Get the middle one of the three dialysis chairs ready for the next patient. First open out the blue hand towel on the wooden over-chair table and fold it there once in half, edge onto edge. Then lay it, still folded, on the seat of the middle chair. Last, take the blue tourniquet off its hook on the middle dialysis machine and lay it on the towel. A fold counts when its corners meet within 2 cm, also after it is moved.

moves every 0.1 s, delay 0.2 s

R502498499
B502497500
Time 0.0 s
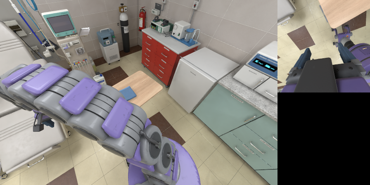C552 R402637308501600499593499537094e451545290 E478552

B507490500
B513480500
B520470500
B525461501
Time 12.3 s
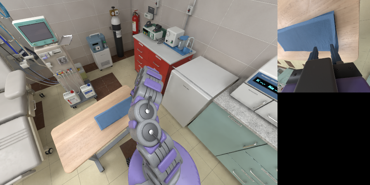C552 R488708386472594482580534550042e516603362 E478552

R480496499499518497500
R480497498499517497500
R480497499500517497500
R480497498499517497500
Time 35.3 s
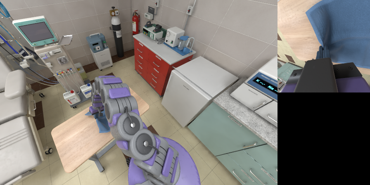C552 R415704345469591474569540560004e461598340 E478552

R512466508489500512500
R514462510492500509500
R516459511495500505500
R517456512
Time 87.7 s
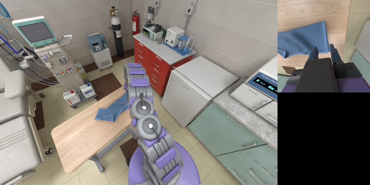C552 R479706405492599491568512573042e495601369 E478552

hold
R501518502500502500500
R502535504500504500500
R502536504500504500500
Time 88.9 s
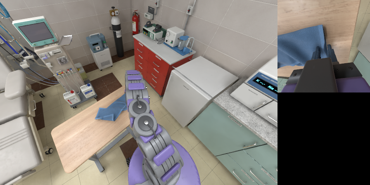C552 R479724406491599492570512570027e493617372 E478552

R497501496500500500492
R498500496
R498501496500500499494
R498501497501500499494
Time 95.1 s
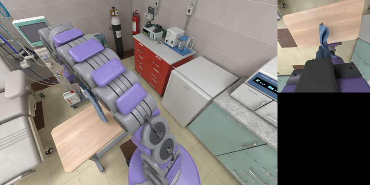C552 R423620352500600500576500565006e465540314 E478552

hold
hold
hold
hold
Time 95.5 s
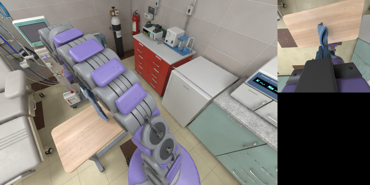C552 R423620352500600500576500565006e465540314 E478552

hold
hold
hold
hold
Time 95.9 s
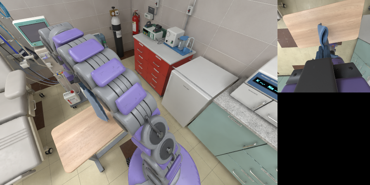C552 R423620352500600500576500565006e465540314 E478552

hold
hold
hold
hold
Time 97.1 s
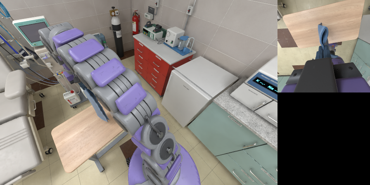C552 R423620352500600500576500565006e465540314 E478552

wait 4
R518499514
R536499528
R544499534
R542499533
R541499532
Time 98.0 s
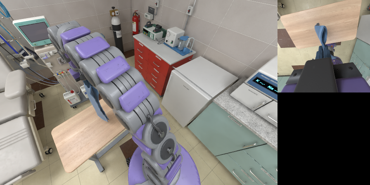C552 R430620359500600500576500565006e471539318 E478552

R541500532
R541500532
R541499532501500499500
R542499532
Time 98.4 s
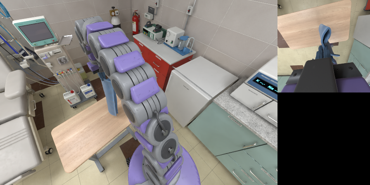C552 R448621373500600499576501565006e482540327 E478552

R541500531
R542500531
R540501530
R529505522
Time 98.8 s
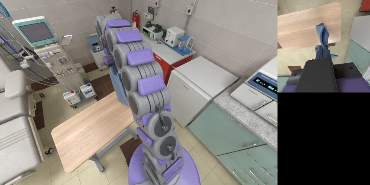C552 R465621387500600500575500566006e491542337 E478552

R514513510
R495523493
R479529480
R472532474
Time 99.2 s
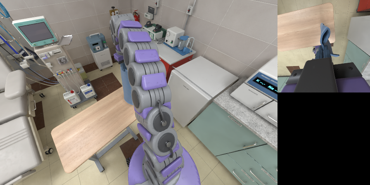C552 R477625397500600500576500566006e498546343 E478552

R471533473
R472534474502500499500
R473533476503500497500e474514490
R474534475503500496500
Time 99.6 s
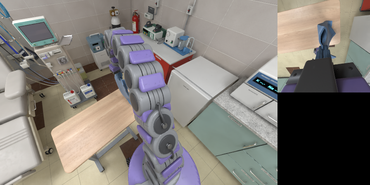C552 R466640387501600500576500566006e491549340 E478552

R474534476504500496500
R475534476504501496500
R475534476504500496500
R475535477504500496500
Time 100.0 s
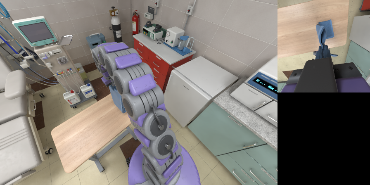C552 R454655377506600505575492565006e478555335 E478552

R476536476504500496500
R475534477504500497500
R475534477504500497500
R475535477504500496500
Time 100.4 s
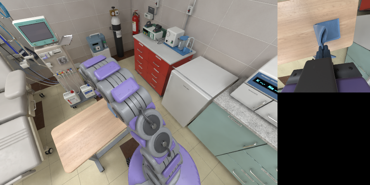C552 R443672367513599510575483564006e461565328 E478552

R475534477504500496500
R474534476504500497500
R476535476504500496500
R475535477504499496500
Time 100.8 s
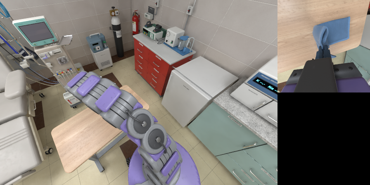C552 R431687357520597516573474563006e445579319 E478552

R475535477504499497500
R476534477504500497500
R476534476504500496500
R475534477504500496500
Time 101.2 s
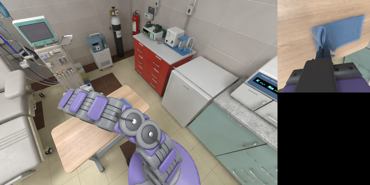C552 R420704347525594522571466562006e433596310 E478552

R477532479503500497500
R486519487502500498500
R497505496
hold
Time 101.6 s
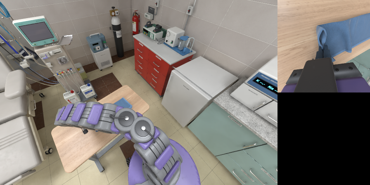C552 R409719337531591527569459560006e425615305 E478552

hold
hold
hold
R500497500
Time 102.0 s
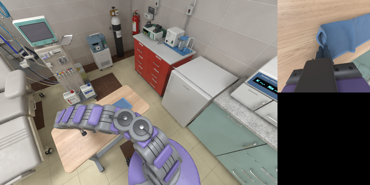C552 R408721336532591528568458559006e424617305 E478552

hold
R501498500
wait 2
R500499499504502495500
R499500498507505490500
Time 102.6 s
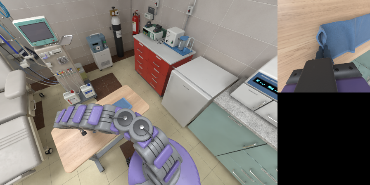C552 R408721336532591528568458559006e424617305 E478552

R499500497509506488500
R500500498509506489500
R500499498509506489500
R500498498509506489500e482542481
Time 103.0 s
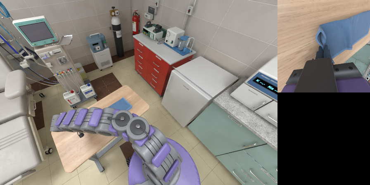C552 R407721336544584533566445552006e420626303 E478552

R502499498506504492500
hold
hold
R502498500501500500500
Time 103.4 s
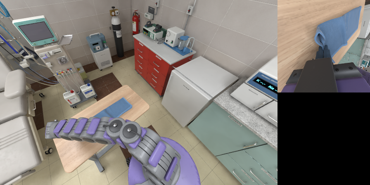C552 R407720335558573537561431540006e415639298 E478552

R502498499
hold
hold
R501499499500500500520
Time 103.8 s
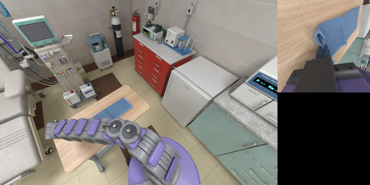C552 R407720335558572538560430539006e415639298 E478552

hold
hold
hold
hold
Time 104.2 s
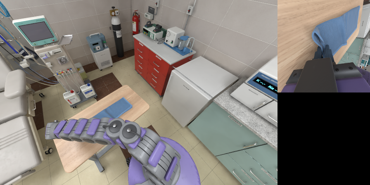C552 R407720335559572538560430539018e415639298 E478552

hold
R497497496500500501517e496500495
R489485489e489490486
R483475484499499502500e488480483
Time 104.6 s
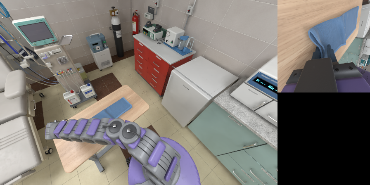C552 R406720336559571538560430539025e414640298 E478552

R487476486495498506500
R495481494492497511500
R502486501490497513500
R506489502489497514500
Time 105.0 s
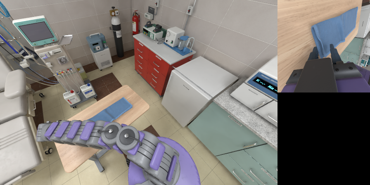C552 R401713331555575536562434542042e412630294 E478552

R505490503489497514500
R505490503490497514500
R504491502489496514500
R504490502489496514500
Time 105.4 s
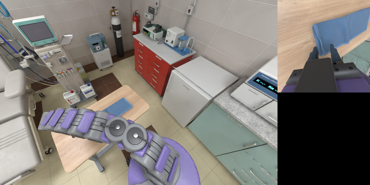C552 R402708331537589526571455554042e418609299 E478552

R504490502490497514500
R504490502491497512500
R503493500495498507500
hold
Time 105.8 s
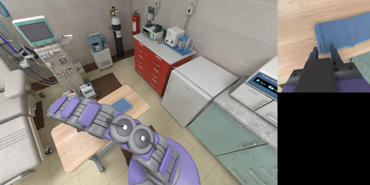C552 R403705332516598513575480563042e427596306 E478552

hold
hold
hold
hold
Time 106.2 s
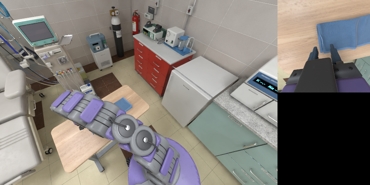C552 R403704332509599508575488565042e430593309 E478552

R502499500
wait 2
R500518498499503501504
R499537497499505501500
R499538499500504500500
R499527499500502501500
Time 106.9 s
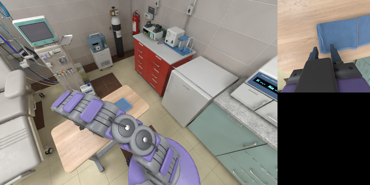C552 R403707333509599508576488564045e429596310 E478552

R500520499
R501516500500501501492
R503509500
R505502501500500500485
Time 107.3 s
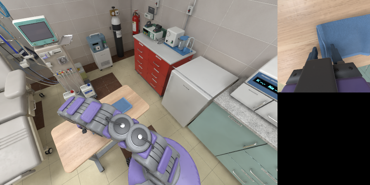C552 R403721332509599507579489561046e426608312 E478552

R506501503
R506500502500500500492
R506500502
R506501502500500500492
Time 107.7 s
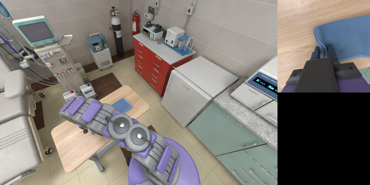C552 R403723333509599507579489560030e426609313 E478552

R506500503
R506500502500500500493
R506500503500500500493
R505500502
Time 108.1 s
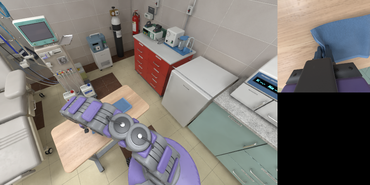C552 R405723334509599507579488560015e427609313 E478552

hold
R502500500
hold
hold
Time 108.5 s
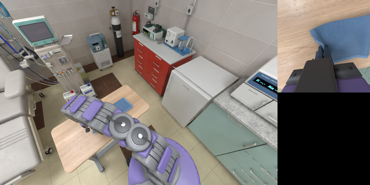C552 R406723335509599507579488560009e428608314 E478552

hold
R505479504499499501500
R509457508499499502500
R511445509499499502500
R513446507498499501500
R511445508498499501500
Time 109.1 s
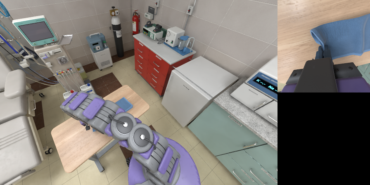C552 R408714337507600506579490561008e432600315 E478552

R510445508499499501500
R508446506499499501500
R506446504499499501500
R503445500499499501500
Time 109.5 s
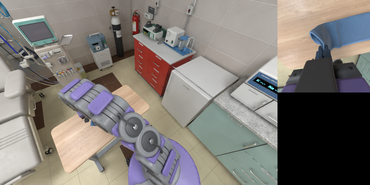C552 R412692340505600504578494562008e440581316 E478552

R500445497
R498445495499499500500
R496445495
R496443495499499501500
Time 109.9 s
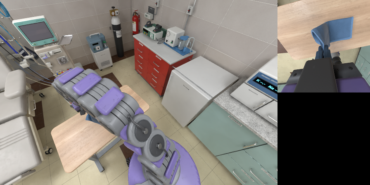C552 R413669341503600503577496563008e448564313 E478552

R497444494498499501500
R496445495
R496445496499499500500
R497445494499498500500
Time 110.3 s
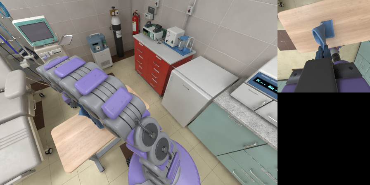C552 R411646339501600501577498564008e453551309 E478552

R497447494499499501500
R499467496
hold
R502498499
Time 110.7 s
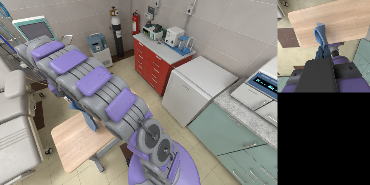C552 R409623337500600500576500565008e456542306 E478552

R502498499500499500500
hold
hold
hold
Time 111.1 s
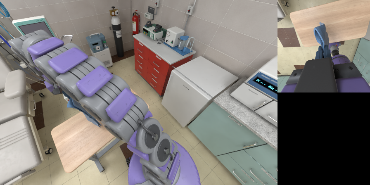C552 R408620337500600500576500565008e457541306 E478552

hold
hold
hold
hold
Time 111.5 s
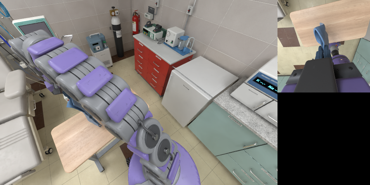C552 R408620337500600500575500566008e457541306 E478552

hold
hold
hold
hold
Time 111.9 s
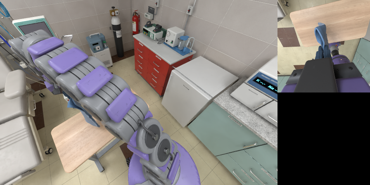C552 R408620337500600500575500566008e457541306 E478552

hold
hold
hold
hold
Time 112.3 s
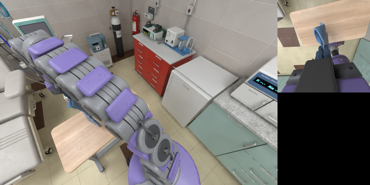C552 R408620337500600500575500566008e457541306 E478552

hold
hold
hold
hold
